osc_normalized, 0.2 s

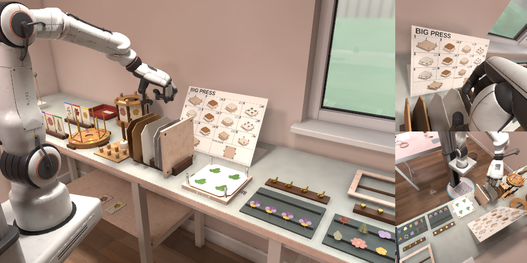R 604 -148 266, 14 5 -99, 47 -88 3, 26, tips 23 33 155, 23 100 156, 9 62 105, -14 57 94, -30 56 85. Base. Camera -533 -641 664, 88 25 -39, 27 -96 -2

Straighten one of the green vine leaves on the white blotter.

[-0.002, -0.008, 0.000, 0.000, 0.000, 0.000, 0.61, 0.000, 0.000, 0.000, 0.000, 0.000, 0.000, 0.000, 0.000, 0.000, 0.000, 0.000, 0.000, 0.000, 0.000, 0.000, -0.065, -0.237, 0.000]
